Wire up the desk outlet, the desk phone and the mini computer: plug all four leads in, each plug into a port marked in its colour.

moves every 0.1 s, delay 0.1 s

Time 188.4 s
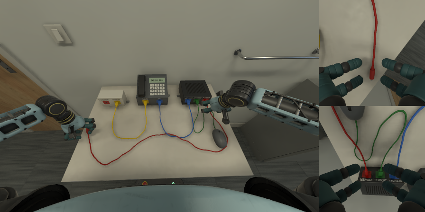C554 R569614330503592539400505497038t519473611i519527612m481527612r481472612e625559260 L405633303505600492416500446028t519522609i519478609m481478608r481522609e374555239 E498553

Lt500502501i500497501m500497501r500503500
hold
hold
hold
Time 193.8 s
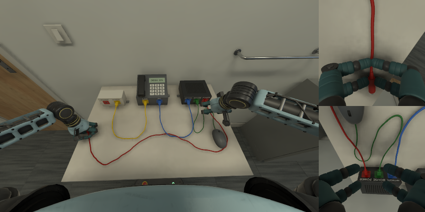C554 R568614329503592539400505497038t519473611i519527612m481527612r481472612e625558259 L403644305505599491412500452000t519505610i519493610m481489606r481511606e375561243 E498553

L514454522513515507500
L523464537514524507500
L530479549509529505500e511517538
L532494555497529500500e521527558
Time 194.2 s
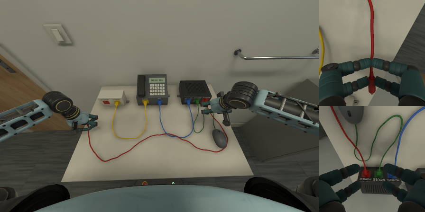C554 R568613329503592539400505497038t519473611i519527612m481527612r481472612e625558259 L407631313498600503405499468000t519505610i519493610m481489606r481511606e375558244 E498553

L529504554486526497500
L523512546484519496500
L517516537487513497500
L510514522
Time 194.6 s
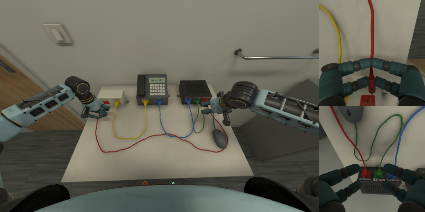C554 R568613328503592539400505497038t519473611i519527612m481527612r481472612e625558258 L416632330500600491400500495000t519505610i519493610m481489606r481511606e383567263 E498553

hold
hold
hold
hold
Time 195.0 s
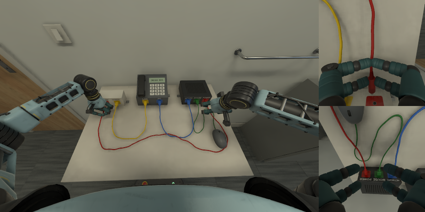C554 R568613328503592539400505497038t519473611i519527612m481527612r481472612e625558258 L417635334501599487400500499000t519505610i519493610m481489606r481511606e388570270 E498553

hold
L498501502499501500500
L496502505497501500500
L495501509
L497501512
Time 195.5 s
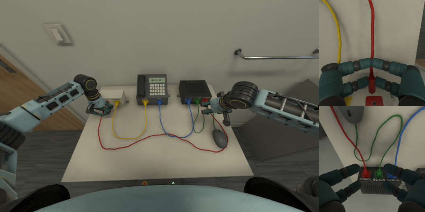C554 R568613328503592539400505497038t519473611i519527612m481527612r481472612e625558258 L417635335501599486400501500000t519505610i519493610m481489606r481511606e389570271 E498553

L498500513
L500499513
L500499511
L500499509
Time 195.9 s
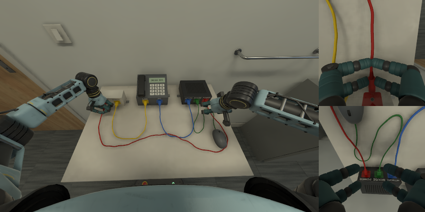C554 R568613328503592539400505497038t519473611i519527612m481527612r481472612e625558258 L416636339501599484400501500000t519505610i519493610m481489606r481511606e392571275 E498553

L499500508
L500499507
L500499505
hold
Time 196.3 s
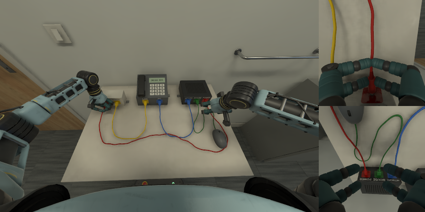C554 R568613328503592539400505497038t519473611i519527612m481527612r481472612e625558258 L416636342501599484400501500000t519505610i519493610m481489606r481511606e394571277 E498553

hold
hold
hold
hold
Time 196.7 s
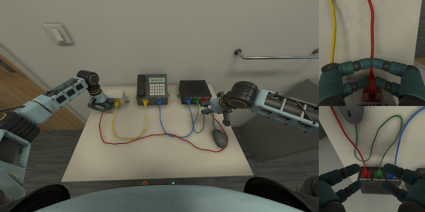C554 R568613329503592539400505497038t519473611i519527612m481527612r481472612e625558259 L416636343500599485400500500000t519505610i519493610m481489607r481511606e395571278 E498553

L500499504
L500499506
L500499509
L500499510
hold
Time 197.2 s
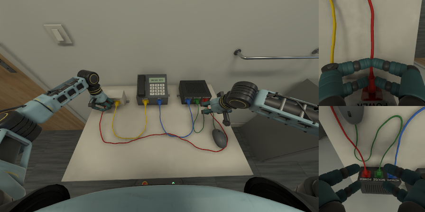C554 R568613329503592539400505497038t519473611i519527612m481527612r481472612e625558259 L416636344500599485400500500000t519505610i519493610m481489607r481511607e395571279 E498553

hold
hold
Lr500479479
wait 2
L500500502
L500500499
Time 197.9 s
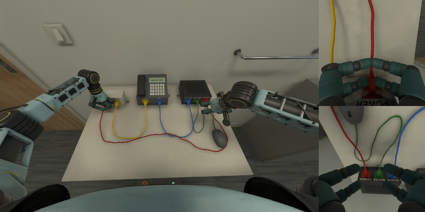C554 R568613329503592539400505497038t519473611i519527612m481527612r481472612e625558259 L416636345500599485400500500000t519505610i519493610m481489607r481511607e396571280 E498553

L500500497
hold
L500499497
hold
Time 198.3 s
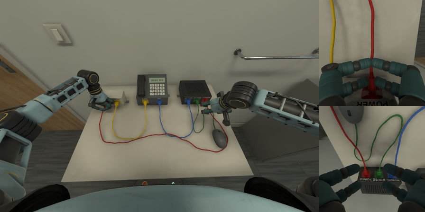C554 R568613329503592539400505497038t519473611i519527612m481527612r481472612e625558258 L416636344500599485400500500000t519505610i519493610m481489607r481511607e395571278 E498553

hold
hold
L501500499m500521480r500479480
L501498499t500490489i500516483m500515488r500486488
L501489496501500500500t500507498i500497497m500499500r500501500
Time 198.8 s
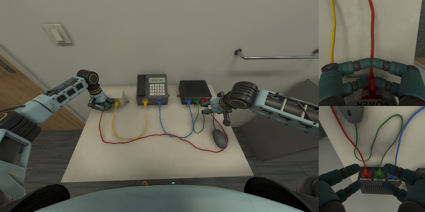C554 R568613328503592539400505497038t519473611i519527612m481527612r481472612e625558258 L416636343500599485400500500000t519505610i519493610m481489607r481511607e395571278 E498553

L501478491503500500500t500520502i500481502m500486505r500515505
L502468486509500501500t500523503i500477503m500483505r500517505
L504466481516499502500t500516503i500481503r500515504
L507470479520499503500i500491501m500493501r500507501
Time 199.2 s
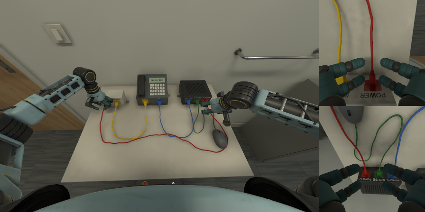C554 R568613328503592539400505497038t519473611i519527612m481527612r481472612e625558258 L416629341500600490400500500031t519525612i519477611m481477611r481524611e392570275 E498553

L509476478522499503500t500501500
L512481477523499502500
L514483476523499502500
L516483473523498501500
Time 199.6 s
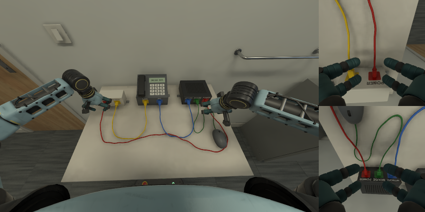C554 R568613328503592539400505497038t519473611i519527612m481527612r481472612e625558258 L419621335496599515400496498039t519528612i519473612m481473612r481527612e383566263 E498553

L518483471521499501500
L519482469516499500500
L519483470510500500500
L513487479
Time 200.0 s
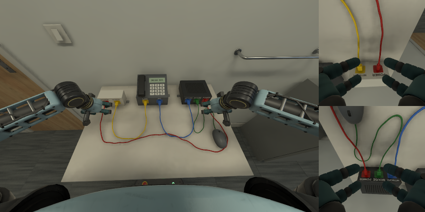C554 R568613328503592539400505497038t519473611i519527612m481527612r481472612e625558258 L425616327494593537400495496039t519528612i519473612m481473612r481527612e377561251 E498553

L507493488
hold
hold
hold
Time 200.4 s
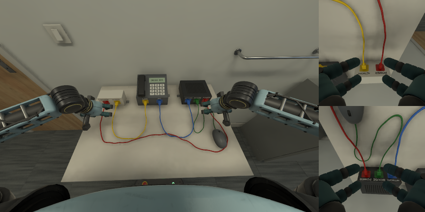C554 R568613328503592539400505497038t519473611i519527612m481527612r481472612e625558258 L427613323494592539400495495039t519528612i519473612m481473612r481527612e376559248 E498553

hold
hold
hold
hold
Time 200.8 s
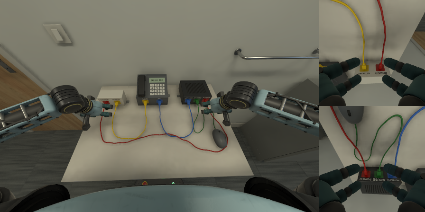C554 R568613328503592539400505497038t519473611i519527612m481527612r481472612e625558258 L427613323494592539400495496039t519528612i519473612m481473612r481527612e376559248 E498553

hold
hold
hold
hold
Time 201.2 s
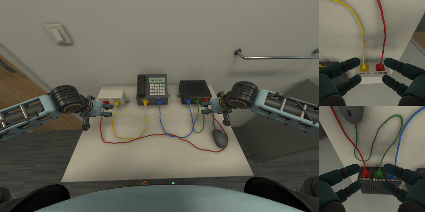C554 R568613328503592539400505497038t519473611i519527612m481527612r481472612e625558258 L427613323494592539400495496039t519528612i519473612m481473612r481527612e376559248 E498553

done
